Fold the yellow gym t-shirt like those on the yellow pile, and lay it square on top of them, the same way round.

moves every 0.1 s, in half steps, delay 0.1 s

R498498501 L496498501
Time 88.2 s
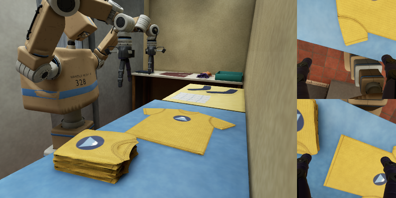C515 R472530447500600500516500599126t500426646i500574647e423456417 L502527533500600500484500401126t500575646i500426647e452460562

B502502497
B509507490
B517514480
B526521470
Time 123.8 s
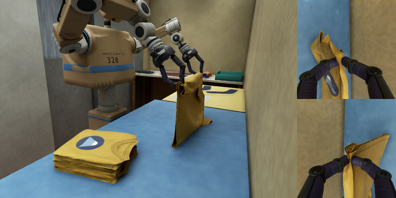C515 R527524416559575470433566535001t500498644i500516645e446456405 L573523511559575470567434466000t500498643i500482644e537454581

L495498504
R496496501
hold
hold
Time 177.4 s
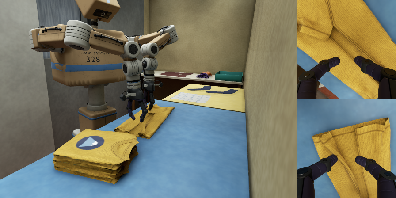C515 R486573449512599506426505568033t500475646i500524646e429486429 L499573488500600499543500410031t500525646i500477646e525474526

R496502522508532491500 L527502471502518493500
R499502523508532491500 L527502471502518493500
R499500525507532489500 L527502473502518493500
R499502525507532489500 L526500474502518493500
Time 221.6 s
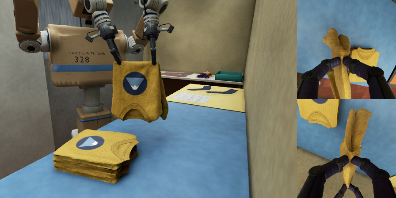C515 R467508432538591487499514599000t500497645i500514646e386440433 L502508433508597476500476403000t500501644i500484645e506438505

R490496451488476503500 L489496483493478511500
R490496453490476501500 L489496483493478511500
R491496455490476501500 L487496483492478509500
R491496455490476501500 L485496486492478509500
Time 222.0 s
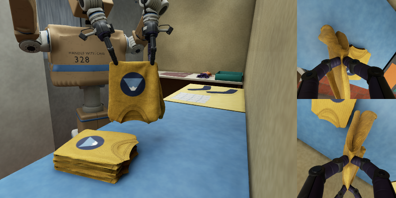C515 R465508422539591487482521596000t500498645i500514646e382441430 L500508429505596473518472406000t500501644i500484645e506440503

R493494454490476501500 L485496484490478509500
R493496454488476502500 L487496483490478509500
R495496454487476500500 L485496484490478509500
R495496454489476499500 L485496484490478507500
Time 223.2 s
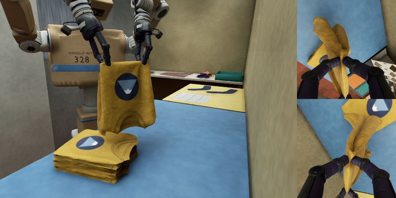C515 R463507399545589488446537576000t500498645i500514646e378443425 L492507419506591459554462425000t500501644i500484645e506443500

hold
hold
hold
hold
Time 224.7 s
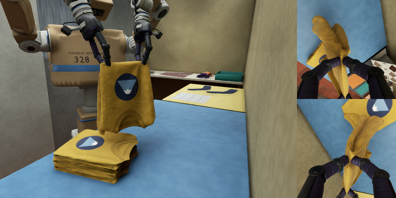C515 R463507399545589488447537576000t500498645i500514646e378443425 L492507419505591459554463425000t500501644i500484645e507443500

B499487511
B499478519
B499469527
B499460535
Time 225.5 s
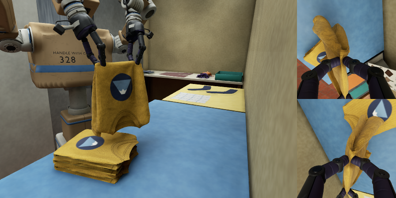C515 R459507395546589495435537566000t500498645i500514646e369443405 L485507420512591460565462434000t500501644i500484645e483443502

B499432559
B499430561
B499427563
R499496502 B499425565
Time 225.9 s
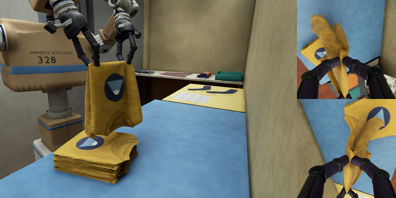C515 R455507391546589503425537554000t500498645i500514646e365443384 L476507419518591462576463447000t500501644i500484645e460444499

B499428563
B499429562
B499429561
B499435556
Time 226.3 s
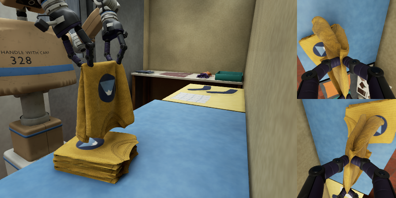C515 R452507385545589512416537539000t500498645i500514646e365443363 L467507417525591467584462461000t500501644i500484645e437444493

B499440553
B499445548
B499451542
B498459536
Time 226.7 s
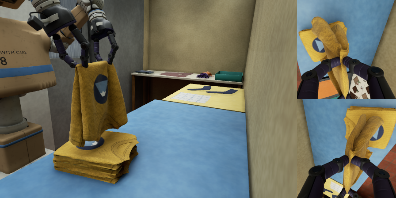C515 R450507379542589518411537527000t500498645i500514646e367443346 L461507413530591471589462474000t500500644i500484645e421444485

B498466530
B499474522
B500483515
B500492507
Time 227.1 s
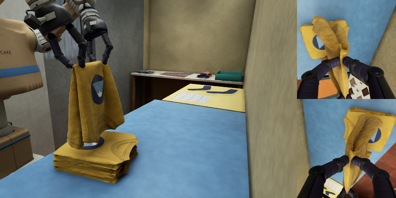C515 R450507377541589522409537519000t500498645i500514646e370443338 L457507411532591473591462481000t500500644i500484645e413443480

hold
hold
hold
hold
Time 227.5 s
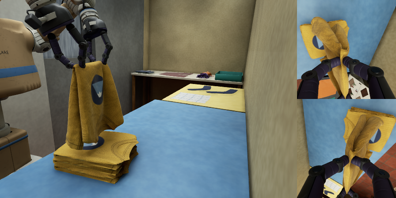C515 R450507377541589522409537519000t500498645i500514646e370443337 L457507411532591473591463482000t500500644i500484645e412443480

hold
hold
hold
hold
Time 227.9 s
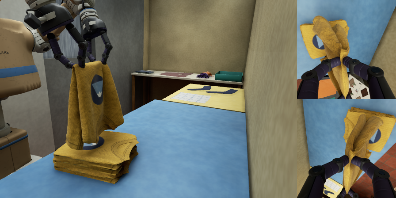C515 R450507377541589522409537519000t500498645i500514646e370443337 L457507411532591473591463482000t500500644i500484645e412443480

hold
hold
hold
hold
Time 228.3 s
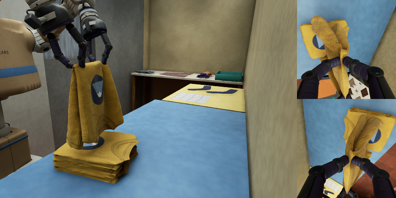C515 R450507377541589522409537519000t500498645i500514646e370443337 L457507411532591473591463482000t500500644i500484645e412443480

hold
hold
hold
hold
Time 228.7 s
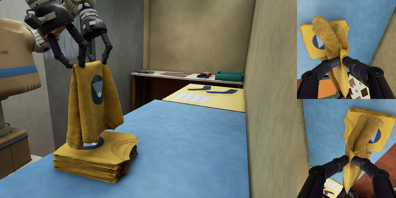C515 R450507377541589522409537519000t500498645i500514646e370443337 L457507411532591473591463482000t500500644i500484645e412443480

hold
hold
hold
hold
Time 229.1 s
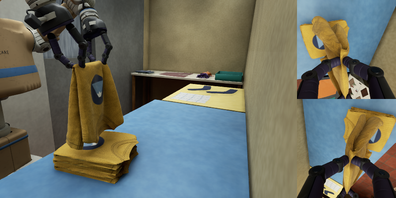C515 R450507377541589522409537519000t500498645i500514646e370443337 L457507411532591473591463482000t500500644i500484645e412443480

hold
hold
hold
hold
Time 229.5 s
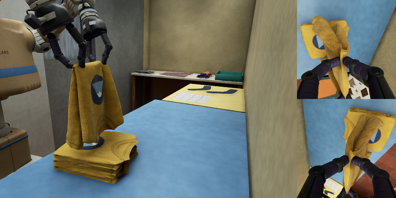C515 R450507377541589522409537519000t500498645i500514646e370443337 L457507411532591473591463482000t500500644i500484645e412443480

hold
R504498499499500498500 L504498499499500498500
R511498495499500496500 L512498497499500496500
R521498492498500492500 L521498492498500492500
R530496489498500488500 L530498489499500490500
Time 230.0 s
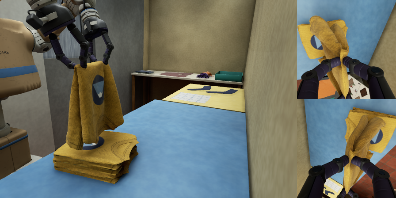C515 R453507376543588521410540518000t500498645i500514646e370444337 L460507410534590473590460482000t500500644i500484645e413444479

R539498484498502486500 L542498486498500486500
R547498482497502484500 L547498484497502484500
R549500481495502485500 L551498483497502482500
R549498483495500483500 L551498483497500482500
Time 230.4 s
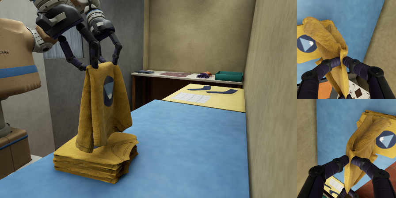C515 R463507372552583519415549518000t500498645i500514646e373447338 L470507406543586471585451482000t500501644i500484645e413447475

R551500483497500482500 L551500483495500483500
R551500481497502482500 L551498483495502483500
R549500483497502482500 L551500483497502484500
R549500483495502483500 L552500485497500482500
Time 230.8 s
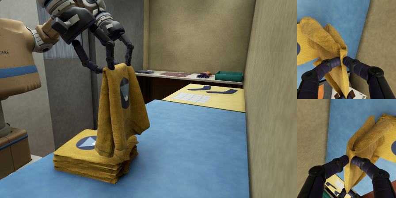C515 R474508368561577517421559517000t500498645i500514646e376451340 L482507402552580469579441482000t500501644i500484645e414451470

R551502483497500482500 L552504485497500482500
R551504483497500484500 L552504485495500485500i500540475
R551508483497500484500 L551508483495500485500
R551510483497500484500 L551508483495500485500
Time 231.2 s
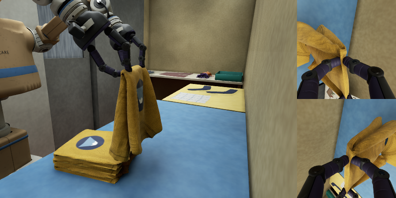C515 R486509364569571515428567516000t500498645i500514646e381458343 L494509398560573467572433484000t500501644i500484645e415457464

R546510486495500485500 L546508486497500484500
R535506490497500488500i500457471 L535506490496500487500
R523504493499500490500 L523504493497500490500
R513502496 L514502498498500494500
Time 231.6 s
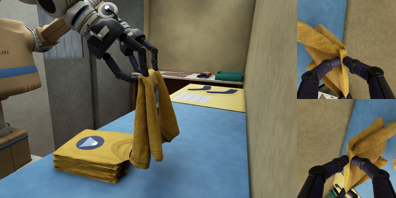C515 R495511361575565514434573514000t500498645i500514646e384465346 L503511395566567465566427485000t500501644i500484645e415464459

R503500497499502496500 L504500499
R498496501 L499500502499498496500
hold
R494498502
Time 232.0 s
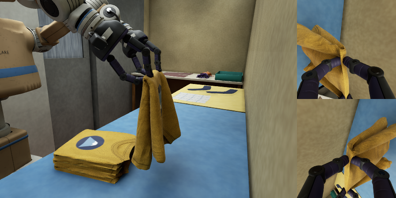C515 R496511360576564513435574515000t500498645i500514646e385466347 L504511395567565466565425486000t500501644i500484645e415465458

hold
hold
R492498500 L493498506
L492498507
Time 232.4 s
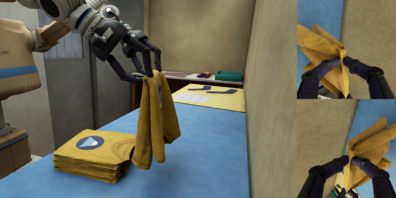C515 R496512361576564513435574515000t500498645i500514646e385466347 L504511395568565466565425486000t500501644i500484645e416465458

R492498500
hold
hold
hold
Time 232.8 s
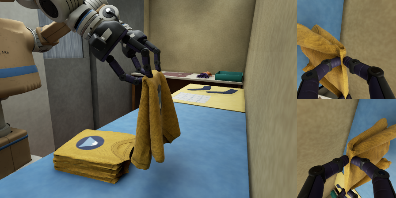C515 R496512360576564513435574515000t500498645i500514646e385466346 L504511395568565466565425486000t500501644i500484645e416465459

hold
hold
hold
hold
